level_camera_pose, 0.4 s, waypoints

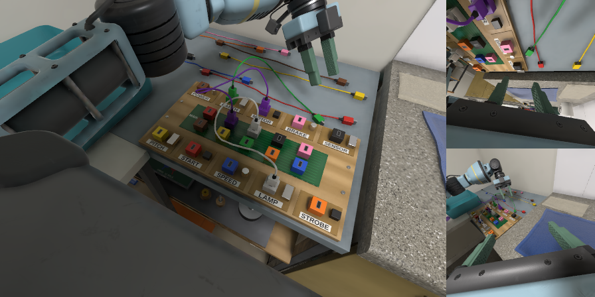R 446 156 13, -34 40 85, 93 -1 38, 110. L 214 270 380, 39 75 -53, 81 0 59, 48. Base. Head 28 55. Camera 1257, 0 82 57, 100 0 0
R611539253466540585593499538110 L553567345539575447581500559048 B500500500 E500500

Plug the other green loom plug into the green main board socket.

L557585343554560440575500567048
